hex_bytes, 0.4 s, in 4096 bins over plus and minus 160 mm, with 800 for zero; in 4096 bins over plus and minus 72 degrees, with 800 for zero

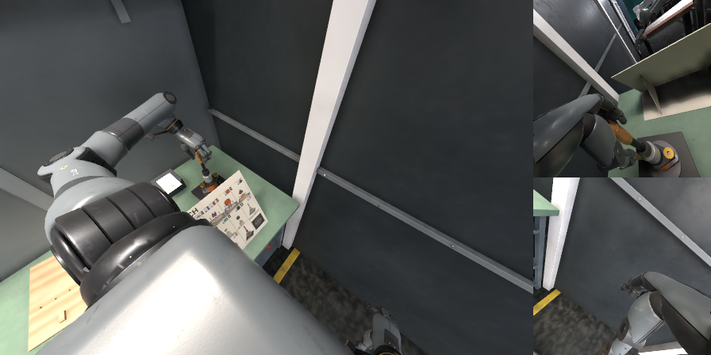R 305 711 -22, -1 100 1, 64 0 76, 96, tips 17 -13 122, 29 106 123, 6 107 125, -18 107 121. L -291 547 540, 3 100 -1, -97 3 25, 45, tips 17 -16 123, 26 -78 124, 6 -78 124, -13 -40 65. Base. Head 40 52. Camera 1594, 0 78 62, 100 0 0

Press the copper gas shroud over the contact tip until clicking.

8008008008008008000008008008008008008008008008008008008007FF7FF78E8008008005497FE887800812772800800774801800800800800800800800800
